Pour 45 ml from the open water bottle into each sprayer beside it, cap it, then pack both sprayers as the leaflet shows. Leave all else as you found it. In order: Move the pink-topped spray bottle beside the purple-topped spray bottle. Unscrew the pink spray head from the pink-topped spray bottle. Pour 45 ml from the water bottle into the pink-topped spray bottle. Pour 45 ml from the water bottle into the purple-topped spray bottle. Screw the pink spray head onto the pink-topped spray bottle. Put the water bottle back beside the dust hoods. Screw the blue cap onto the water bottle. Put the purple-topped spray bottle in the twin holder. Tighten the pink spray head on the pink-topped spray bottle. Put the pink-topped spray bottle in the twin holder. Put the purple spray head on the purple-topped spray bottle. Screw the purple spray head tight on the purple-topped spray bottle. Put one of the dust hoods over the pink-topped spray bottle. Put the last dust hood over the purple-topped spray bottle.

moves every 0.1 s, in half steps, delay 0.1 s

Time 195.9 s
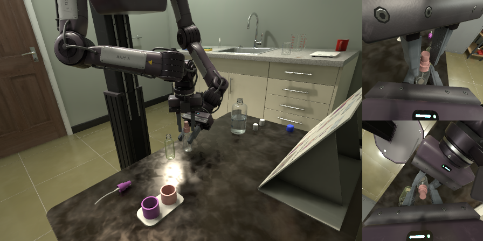C525 R498591413500600500598500480036e419516412 L496599410446547430421500562033e507516506

R497498503500600500500
R499500501497600500500
R499500501497600500500
R499498501500598500500
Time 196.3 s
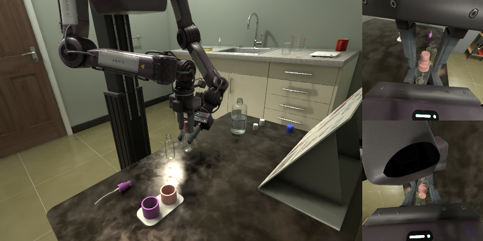C525 R498591414500600500556500417036e415518422 L495599410446547430421500561033e507516506

R499498501500598500500
R503498503499600499500
R501500501499600499500
R499500501499576499500
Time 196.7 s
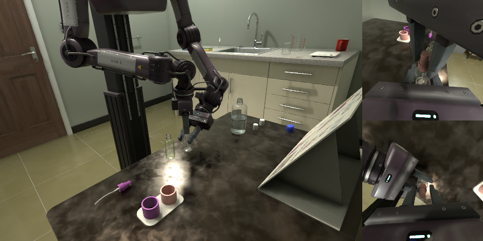C525 R498591414500600500483500401036e412518429 L496599410446547430421500561033e507516506

R499498501499534499500
R500498500500508500500
R500500500500500500500
hold
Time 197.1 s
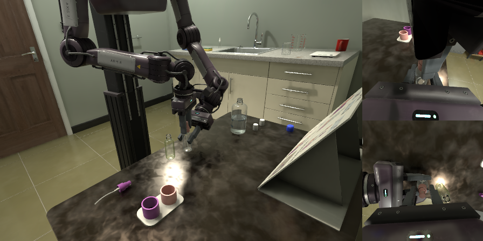C525 R498590413500600500458500409036e412518430 L496599410446547430421500561033e507516506

R499500501500498500477
hold
R499498501
hold
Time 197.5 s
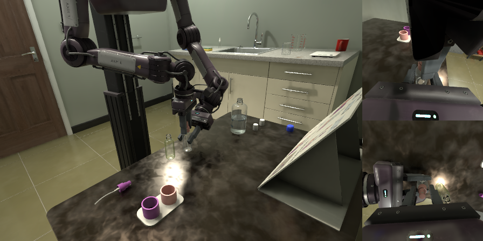C525 R498591413500600500459500409025e412518430 L496599410446547430421500561033e507516506

hold
hold
R499498501499476499500
R499498501499434499500
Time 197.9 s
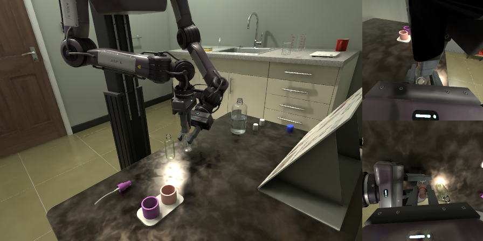C525 R498591414500600500466500406022e412518429 L495599410446547430421500562033e507516506

R500498500500404500500
R500498500500396500500
R500498500500396500500
R499498501499396499500
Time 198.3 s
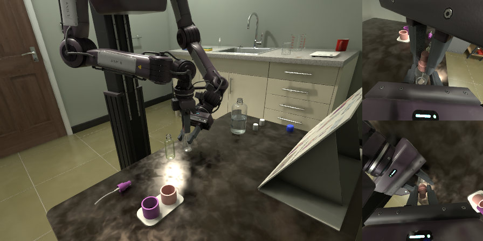C525 R498590414500600500540500408022e414518424 L495599410446547430421500561033e507516506

R499498501499396499500
R499498501500396500500
R500498500500396500500
R499498501500396500500
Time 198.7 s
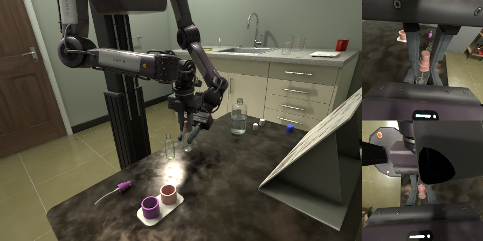C525 R498590414500600500594500465022e418517414 L495599410446547430421500561033e507516506

R499498501500396500500
R499498501500396500500
R499498501500396500500
R499498501500396500500e522478451
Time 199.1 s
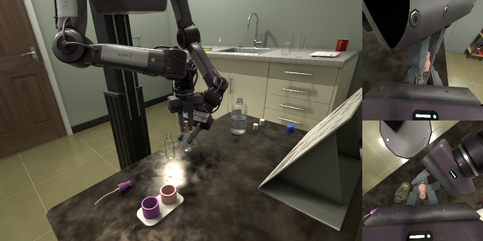C525 R498590414500600500590500543022e423512400 L495599410446547430421500561033e507516506

R499498501500396500500
R499498501500396500500
R499498501500396500500
R499498501499396501500
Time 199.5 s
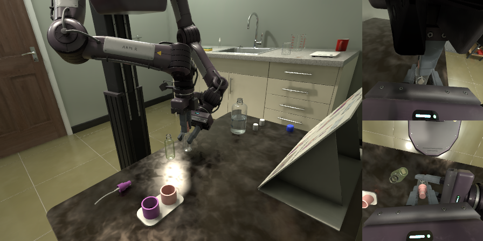C525 R498590414501600500532500595022e427507390 L495599410446547430421500561033e507516506

R499498501499394501500e523480472
R497498500499394501500
R499498501500420500500
R499496501501462501500
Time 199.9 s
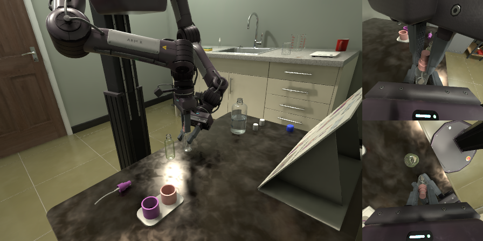C525 R498590414501600500460501592022e431502383 L495599410446547430421500562033e507516506

R499488501
R500480500
R500470500
R499458501
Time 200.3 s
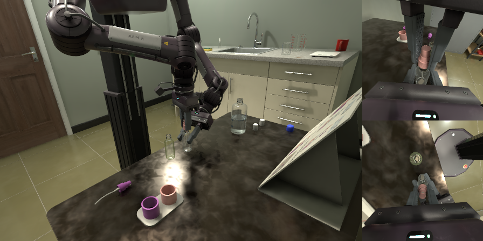C525 R498586413500600500456500590022e432501383 L495599410446547430421500562033e507516506

R500448503e514482480
R501442501e526468469
R501442501e529462466
R500448503e530458465
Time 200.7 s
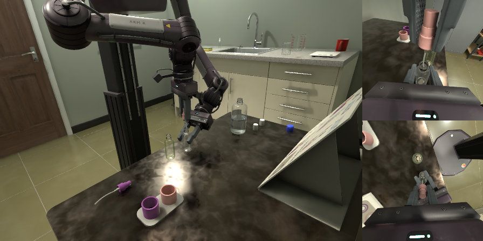C525 R498574413500600500456500590022e435495377 L495599410446547430421500562033e507516506

R499460501e529458469
R497472500e520468478
R497486503e511482489
R499494504
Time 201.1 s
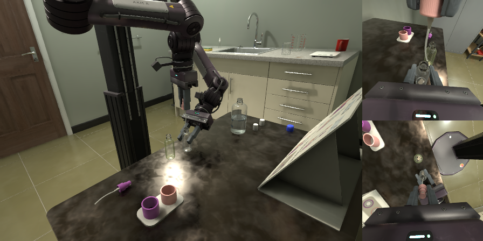C525 R498568413500600500456500590022e439489372 L495599410446547430421500562033e507516506

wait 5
R500500503
hold
hold
R500498503
hold
L501502504501500499540
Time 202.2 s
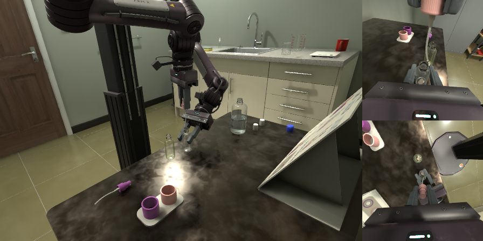C525 R498568414500600500456500590022e440489372 L495599410446547430421500562033e507516506

L501502504501500499540
L500502503500500500540
L500500503500500500540
L499496501499500499540
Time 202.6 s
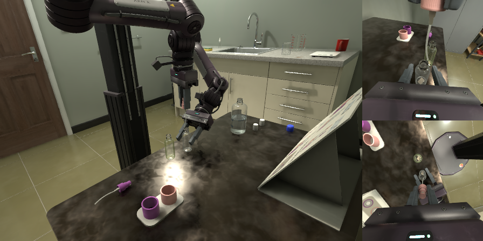C525 R498568414500600500456500590022e440489372 L495599410446547431421500562063e507516506

L499498504500500500533
L500498503500500500500
hold
L501496504
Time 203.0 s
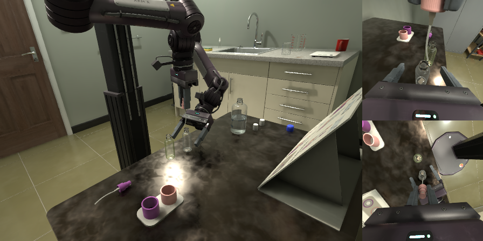C525 R498568414500600500456500590022e440489372 L496599410446547431421500562096e507516506

L506492511
L517484526
L526474541
L533464557501496504500
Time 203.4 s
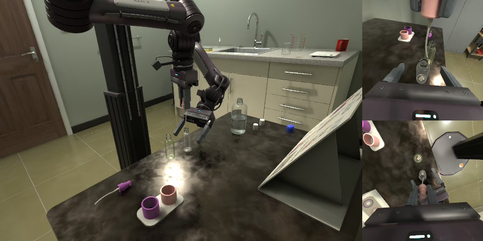C525 R498568414500600500456500590022e440489372 L499596415446547431421500562096e506517513

L535456573501492510500
L530450585503488517500
L526448595504482524500
L523446601504478527500
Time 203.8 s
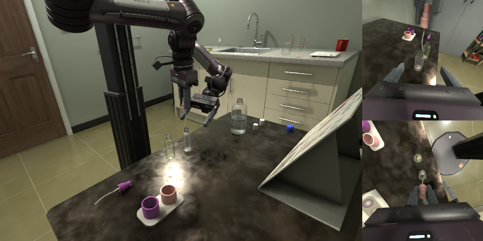C525 R498568414500600500456500590022e440489372 L506586433447543427416489554096e502517531

L521446605505476528500e483480600
R499498501499500499500 L524450599505476528500e504466608
L534460587505474523500e505462593
L553478566504470510500
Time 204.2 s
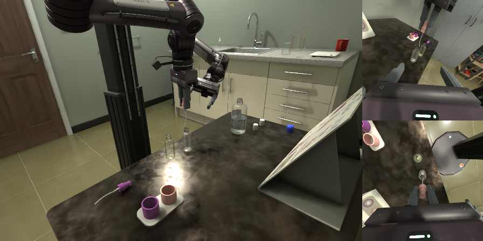C525 R498567414500600500456501590022e440489372 L513576454454538420412470536096e499511554

L577502539503468494500
L599522515502466482500
L613536498503462472500
R499500499 L613540493505462468500
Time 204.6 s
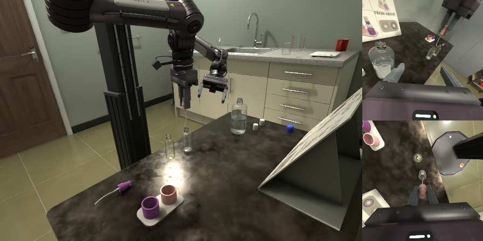C525 R498567414500600500456501590022e440489372 L534579459481543412403481511096e496509557

L603538494505466470500
L582530495505474476500
L552518496503482483500
L527508499502490490500
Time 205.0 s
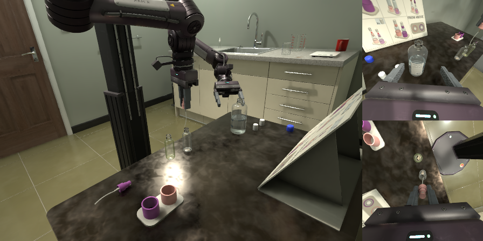C525 R499568414500600500456501590022e440489372 L552586458507547412400498492096e495512553

L508502500501496496500
L500500500
hold
hold
L499504493
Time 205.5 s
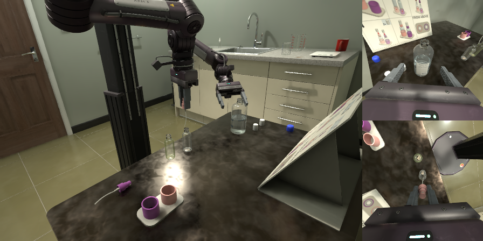C525 R498568414500600500456501590022e440489372 L553587458509547412401500490096e494512552

L499508482
L500516466
L502522453500498500500
L503526449
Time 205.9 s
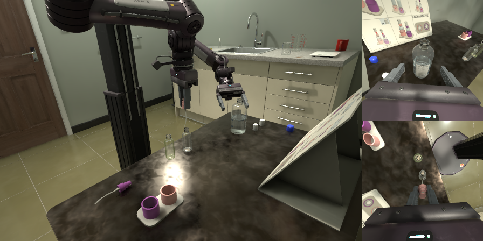C525 R498568414500600499456501590022e440489372 L554589452509547412401500490096e497514547

L503524452
L502520459
L502516467
L502510479
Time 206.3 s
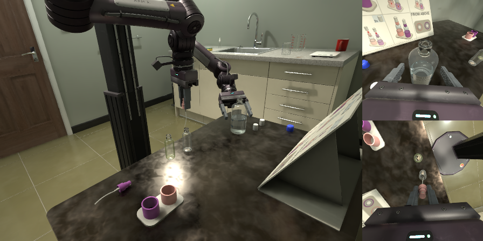C525 R499568414500600500456500590022e440489372 L555595442510547412401500489096e500516538

L500506489
L499502496
hold
hold
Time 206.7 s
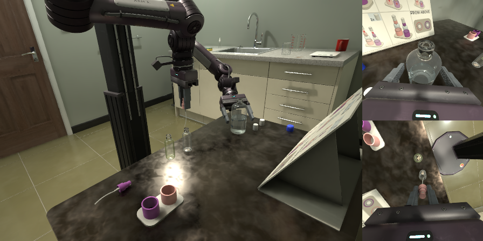C525 R498568414500600500456501590022e440489372 L555596439510547412401500489096e501517537

L499498501500500500460
hold
hold
hold
hold
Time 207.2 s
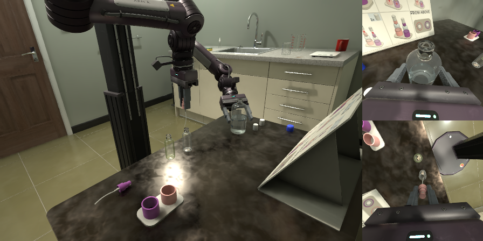C525 R498568414500600500456501590022e440489372 L555596439510547412401500489070e501517537

hold
hold
hold
R499496501 L497494500500500500490
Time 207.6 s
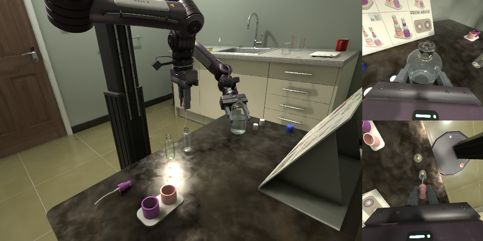C525 R499568414500600500456501590022e440489372 L555596439510547412401500489063e501517537

R497490500e507488493 L499488501
R497482500e513478487 L499478501
R499476501e517470483 L497468503
R497474503e517470486 L497466503499502499500
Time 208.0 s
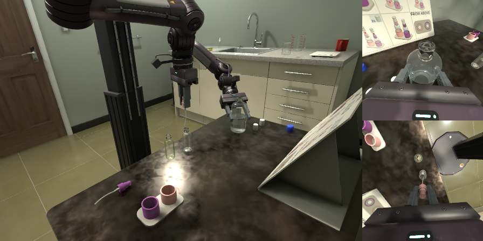C525 R499565414500600500456501590022e442484369 L555593439510547412401500489063e499516539

R497480500e513478490 L499474501
R497488500e509486494 L499482501
hold
hold
